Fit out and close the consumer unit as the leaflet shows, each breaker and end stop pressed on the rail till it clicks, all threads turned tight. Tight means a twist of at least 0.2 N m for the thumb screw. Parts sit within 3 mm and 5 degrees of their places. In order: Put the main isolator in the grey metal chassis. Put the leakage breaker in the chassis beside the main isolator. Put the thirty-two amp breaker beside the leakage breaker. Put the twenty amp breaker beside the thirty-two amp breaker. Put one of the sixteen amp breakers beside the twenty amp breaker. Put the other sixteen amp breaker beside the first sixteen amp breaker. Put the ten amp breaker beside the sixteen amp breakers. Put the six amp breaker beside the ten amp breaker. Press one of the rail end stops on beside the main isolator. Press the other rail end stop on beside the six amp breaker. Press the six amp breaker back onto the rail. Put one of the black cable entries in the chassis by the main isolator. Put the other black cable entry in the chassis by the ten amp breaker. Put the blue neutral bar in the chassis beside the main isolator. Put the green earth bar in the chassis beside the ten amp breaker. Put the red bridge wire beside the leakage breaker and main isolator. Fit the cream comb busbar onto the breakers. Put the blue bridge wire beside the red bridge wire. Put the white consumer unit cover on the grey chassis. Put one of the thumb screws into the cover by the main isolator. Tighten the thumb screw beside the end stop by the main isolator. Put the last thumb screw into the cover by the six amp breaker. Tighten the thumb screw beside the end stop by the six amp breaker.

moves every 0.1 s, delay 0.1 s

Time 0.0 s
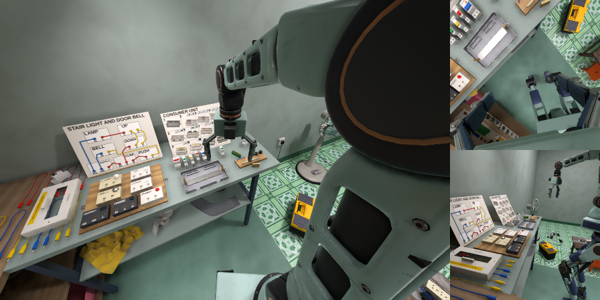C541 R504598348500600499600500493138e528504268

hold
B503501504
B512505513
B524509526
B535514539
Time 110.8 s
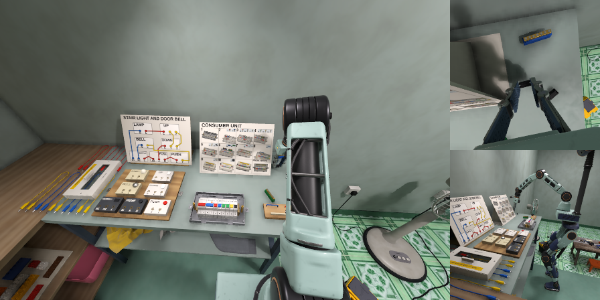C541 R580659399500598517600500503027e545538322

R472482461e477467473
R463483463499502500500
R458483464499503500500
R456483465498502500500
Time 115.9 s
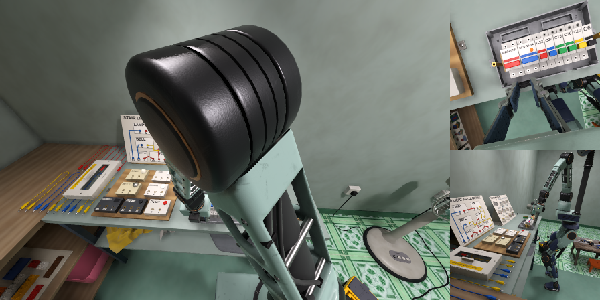C541 R476659323502598517600500491028e498513274

hold
R499501500499500496500
R499501500499501493500
R498501500499501492500
R499501500500501492500e482508493
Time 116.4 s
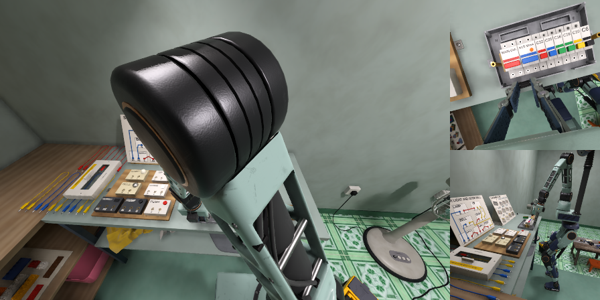C541 R476659323507598516599494491028e495515274

hold
R499500500500500498500
hold
hold
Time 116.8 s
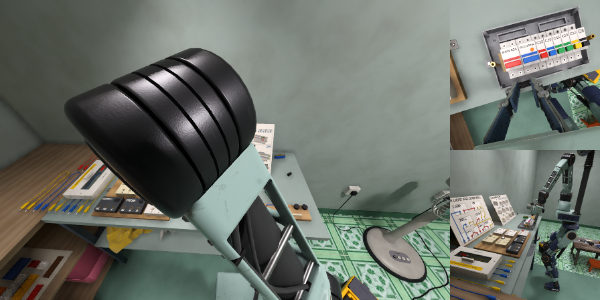C541 R476659323515598516599487490028e490517272

R499501500
R500502500
R500504500
R500505500
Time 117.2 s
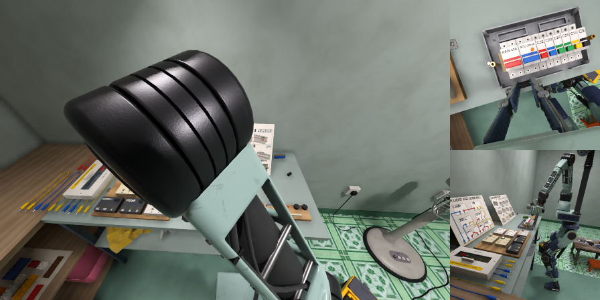C541 R475660323515598516599487490028e489517272

R500506500
R500506500
R500505500
R500506500
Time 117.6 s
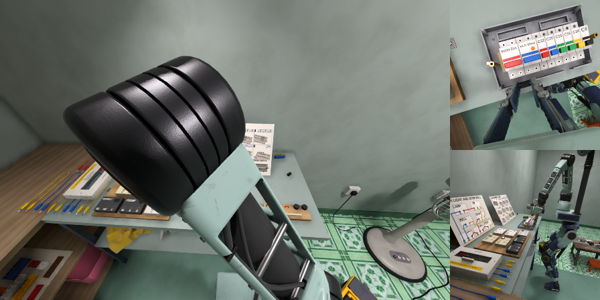C541 R475661323515598516599487490028e488518273

R500506500500500500500
hold
hold
R500504501
R500502501
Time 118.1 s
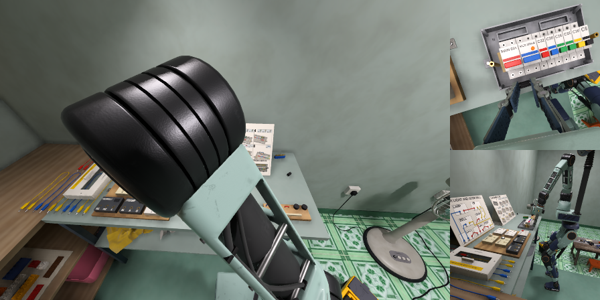C541 R475661323514598516599487490028e488518273

R500501501
hold
hold
R501502500
hold
